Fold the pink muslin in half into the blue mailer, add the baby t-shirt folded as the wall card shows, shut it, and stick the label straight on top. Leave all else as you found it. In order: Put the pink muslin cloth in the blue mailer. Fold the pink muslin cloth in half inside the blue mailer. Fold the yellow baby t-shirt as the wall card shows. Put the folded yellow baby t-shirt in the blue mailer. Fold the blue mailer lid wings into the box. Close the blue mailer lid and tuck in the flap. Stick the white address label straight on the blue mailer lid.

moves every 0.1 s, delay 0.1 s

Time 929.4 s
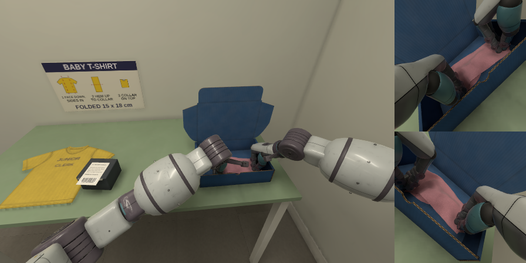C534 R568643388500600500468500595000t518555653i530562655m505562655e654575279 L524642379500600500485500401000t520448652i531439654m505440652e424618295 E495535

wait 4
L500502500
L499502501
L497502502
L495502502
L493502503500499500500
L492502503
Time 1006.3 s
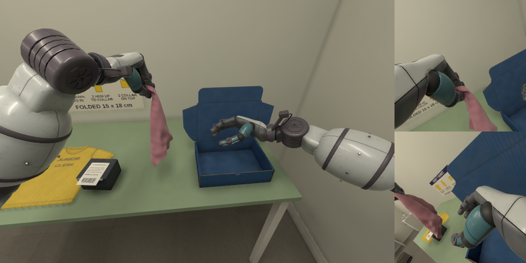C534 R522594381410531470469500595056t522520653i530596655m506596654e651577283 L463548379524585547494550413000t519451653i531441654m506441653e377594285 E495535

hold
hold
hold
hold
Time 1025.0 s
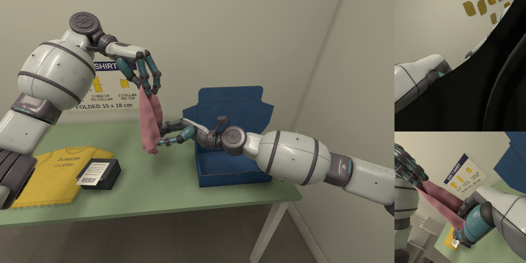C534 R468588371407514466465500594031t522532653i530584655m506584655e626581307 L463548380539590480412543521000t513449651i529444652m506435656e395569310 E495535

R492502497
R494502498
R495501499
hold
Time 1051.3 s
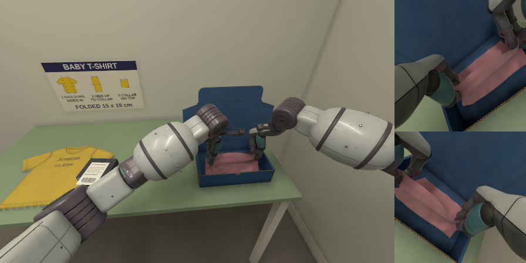C534 R565626391505598480476521595000t520554652i531564655m505557652e647570291 L518629386499598480497480402000t513448651i530446652m506434657e425602307 E495535

R500509510 L500506510
R500510510499500499500 L500507509499500500500e503496503
R501511510 L500509509
R500511509 L499509509499501500500
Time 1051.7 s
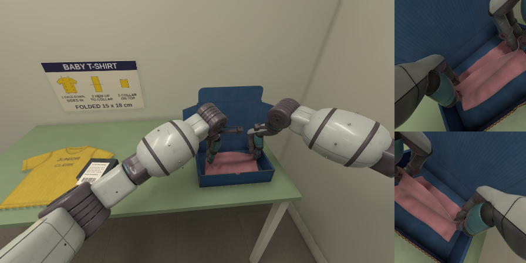C534 R565630395506597478476523594000t520554652i531564655m505557652e644572294 L518631390499597477497477403000t513448651i530446652m506434657e427601309 E495535

R500511508499500500500 L499510509
R500510508499501500500 L499509508
R500511507501502500500 L499510506
R500512505502502500500 L499510505501500500500
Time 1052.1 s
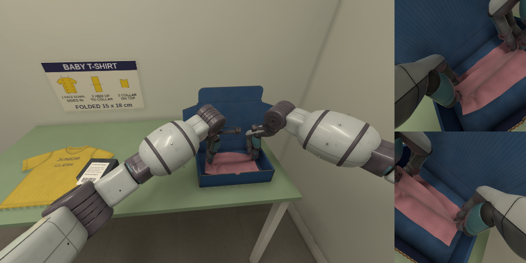C534 R565635399505597477477524594000t520554652i531565655m505557652e640575297 L517636394499597476497476403000t513448651i530446652m506434657e429600309 E495535

R501511504502502500500 L499509504502500500500
R501511504502503500500 L499508503502500500500
R500509503 L499507503502500500500
R500506502501501500500 L499506502
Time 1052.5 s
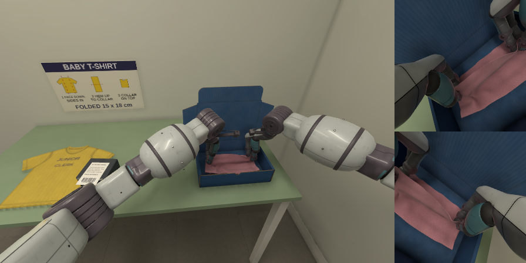C534 R565639401504598479480522596000t520554652i531565655m505557652e640577297 L517639396499598478497478402000t514448651i530446652m506434657e429601309 E495535

R500503501501501500500
hold
hold
hold
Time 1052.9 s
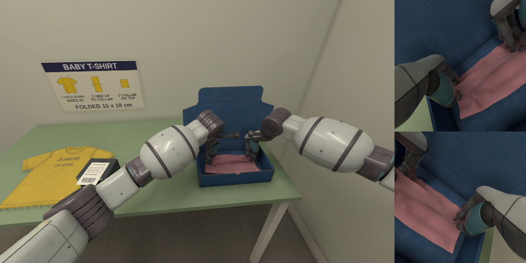C534 R565640401504598480481521596000t521555652i531564655m505557652e639578297 L517640396499598479497479402000t514448651i530446652m506434657e429602308 E495535

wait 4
Rt504524489i497479491m502495497 Lt511477491i498512494
Rt503512494i498489495m501502499 Lt509488496i499499500m500506495
Rt501493500i499505499m501515502 Lt508505501i500485502m500493498
Rt500482502i499512500m499519502 Lt508515503i500478503m500489498
Rt500481502i498517500m501516501 Lt509518504i500479502m501488499
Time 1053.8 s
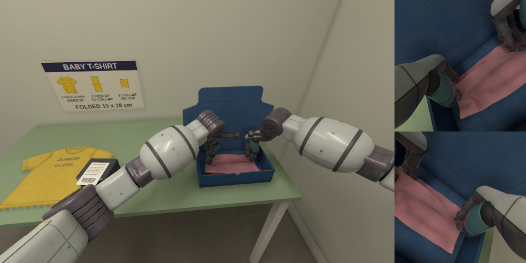C534 R565640401504598480481521596000t521552651i531569655m505565653e639578296 L517640396499598479497479402000t515449651i530437654m505430655e429602308 E495535

Rt500486502i499511500m501512501 Lt504514502i499485500m500492500
Rt500495500i499504499m501505500 Lt501505500i500495499m500497500
Rt501500500i500499499m500502501 Lt499500500i500499500
Rt500501500i500499500
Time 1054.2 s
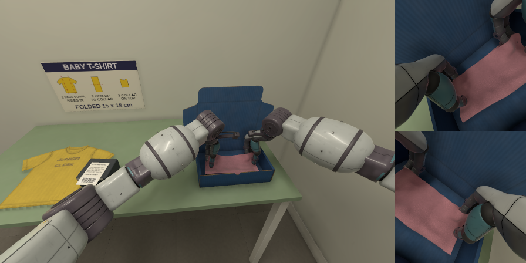C534 R565640401504598480481521596024t521536653i530580654m506580654e640578296 L517640396499598479497479402024t522464653i530420655m506420654e429602308 E495535

hold
Li500501500
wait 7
R500498500501500500500 L500499500502500500500
R500496500503500500500 L501497500503500500500
R500494501505500501500 L501495500504500499500
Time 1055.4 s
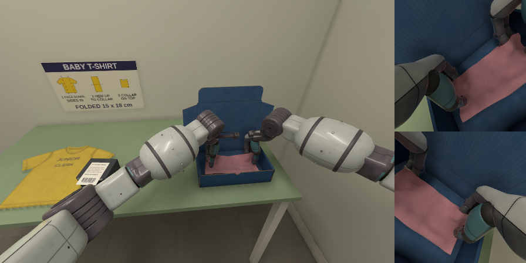C534 R565640401504598480481520596023t521536653i530580655m506579655e640577296 L517640396499598480497480402023t521464654i530421655m506420654e429602308 E495535

R501493501506500501500 L500493501506500499500
R500493501506500502500 L499494501507500500500
R499494502507500502500 L500494502508500500500
R500495503508500502500e508497492 L500495502508500499500
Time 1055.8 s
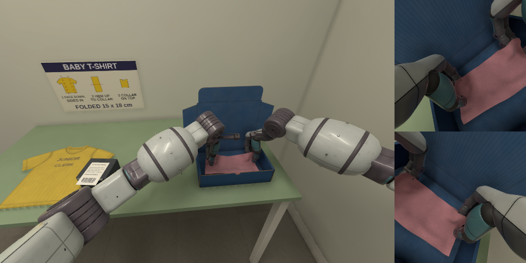C534 R565637402502599489481511597023t521536653i530580655m506579655e643577293 L517637397499599489497489401023t521464654i530421655m506420654e426603307 E495535

R500495503508500501500 L500495502508500499500
R500495503508500501500 L499496503508500500500
R499497503508500502500 L499497504508500500500
R501498504508500502500 L499498504508500499500e493501497
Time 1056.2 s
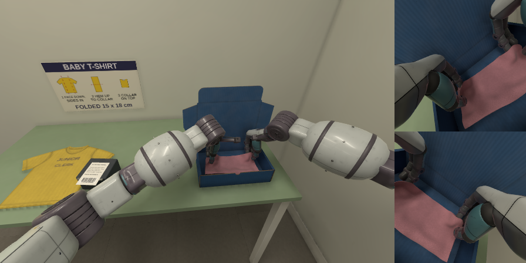C534 R565635404500600501481499598023t521536653i530580655m506579655e646577290 L517635399500600501497501400023t521464654i530421655m506420654e423605305 E495535

R500498504508500502500 L500498504508500499500
R499497504508500501500 L500498504508500500500
R499498503508500501500 L500498503508500500500
R500497503508500502500 L499497503508500500500
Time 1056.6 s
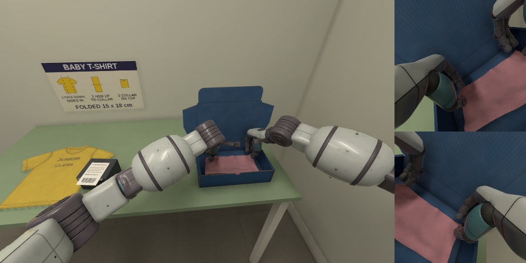C534 R564634406498599512481488597023t521536653i530580655m506579655e647578287 L517634401500599513497513401023t521464654i530421655m506420654e421606303 E495535

R501496502508500502500 L499496503508500499500
R501496500506500501500 L500495501506500499500
R500493500505500501500 L500493499505500500500
R500488500 L499489499
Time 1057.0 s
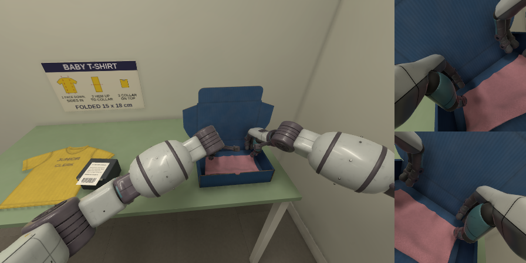C534 R565632407496598522481478596023t521536653i530580655m506579655e649579284 L517632402501597522497522403023t521464654i530421655m506420654e419607302 E495535

R501485500 L499485499501500500500
R502482499 L499481499e496491505
R502482499 L498482499
R502484499 L498484499
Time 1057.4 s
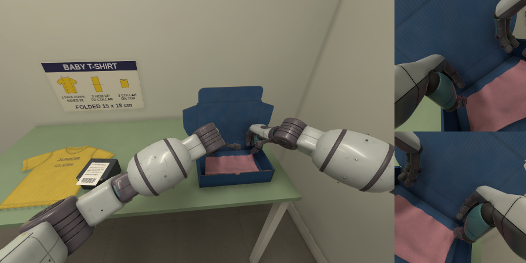C534 R565626407495597523481476595023t521536653i530580655m506579655e651577283 L516626401501597524497524403023t521464654i530421655m506420654e418605303 E495535

R501488499 L499488499
R501494499 L499494499
hold
hold
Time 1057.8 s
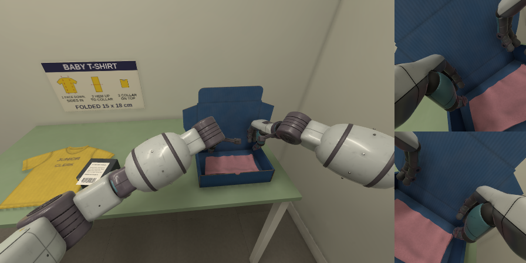C534 R565621407495597523481476595023t521536653i530580655m506579655e651576283 L516622401501597524497524403023t521464654i530421655m506420654e417604304 E495535

hold
R499494498 L499494498
R499487496499500500500e502492501 L498487496499501500500
R498479493498501500500e503488502 L496478493498502500500
R495474491498501499500 L494474491497503500500
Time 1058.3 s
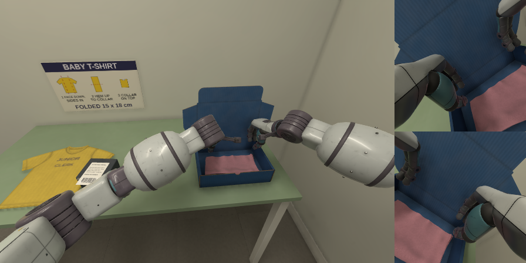C534 R565618405495597522481477596023t521536653i530580655m506579655e652573283 L515618400501597523496523403023t521464654i530421655m506420654e416602304 E495535

R492474489497502499500 L491473491496504500500e489485505
R491475489496502499500 L488475493496504501500e487484504
R488482489496503500500 L486482495496506501500e485486502
R487488490496503500500 L484489497496508501500
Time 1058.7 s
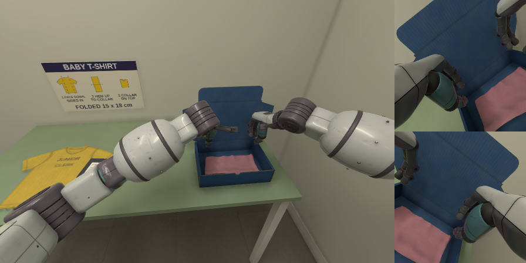C534 R563609401497598519484481597023t521536653i530580655m506579655e652570285 L512609396502598519491519402023t521464654i530421655m506420654e412597306 E495535

R483494490495504499500 L481493499495510501500
R481494490495505499500 L477494500495511501500
R477495490496506500500 L475495499496511501500
R475496490496505500500 L472496499496511501500
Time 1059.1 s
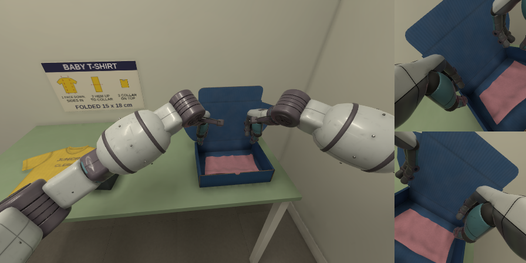C534 R556605396498599513489487599023t521536653i530580655m506579655e648570289 L504605395502599513478513403023t521464654i530421655m506420654e404593305 E495535

R472497489496505499500 L470497498496511501500
R469497489495505499500e479502523 L467497499496511501500
R465498490495505500500e476502525 L465498499496511501500
R464498490496505500500e473504525 L463498499495511501500
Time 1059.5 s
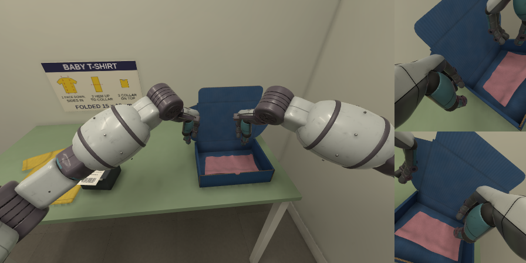C534 R543603391499600507498493600023t521536653i530580655m506579655e639572300 L490603394501600507460507408023t521464654i530421655m506420654e391589299 E495535

R465499490496505499500e473506524 L464500499495511501500
R467498492497504499500e473504523 L466498500496509501500
R473500494497503500500e477503518 L472500499497507501500
R480500496498502500500 L480500500498505500500
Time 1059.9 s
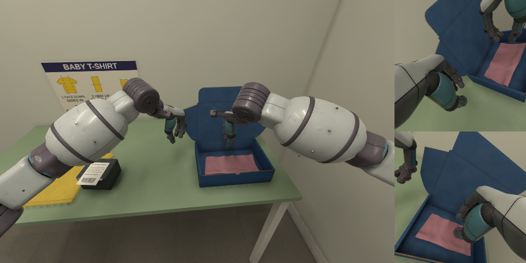C534 R529603387500600502504498600023t521536653i530580655m506579655e628574308 L476603393500600501448501415023t521464654i530421655m506420654e383586295 E495535

R490500498499502500500 L490500500499503500500
hold
R501500500
hold
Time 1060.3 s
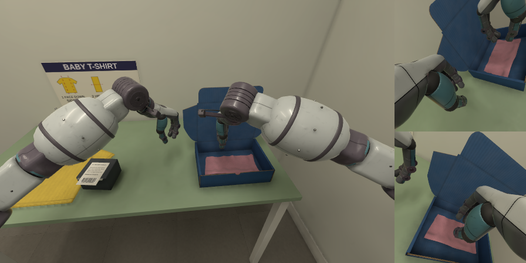C534 R525603386500600501507500600023t521536653i530580655m506579655e626575310 L471603393500600500444500417023t521464654i530421655m506420654e381586294 E495535

hold
B500501500
B500503500
B499506500
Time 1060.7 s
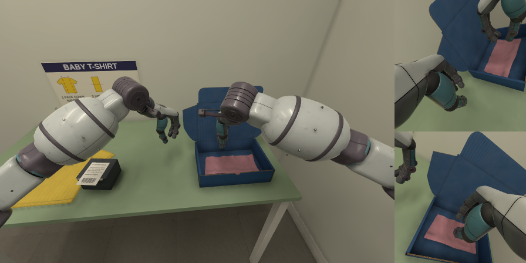C534 R525603386500600501507500600023t521536653i530580655m506579655e625575310 L472603393500600500444500417023t521464654i530421655m506420654e381586294 E495535

B499508500
B499510500
B498512500
B498515499
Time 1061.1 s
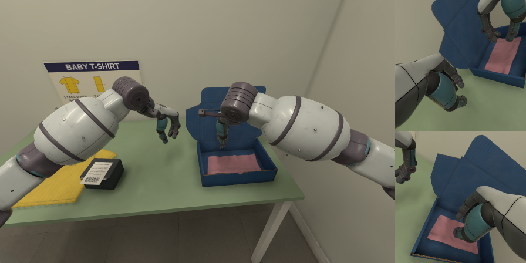C534 R525603386500600500507500600023t521536653i530580655m506579655e626575310 L472603393500600500444500417023t521464654i530421655m506420654e381586294 E495535

B498517499
B498519500
B497521500
B497523500
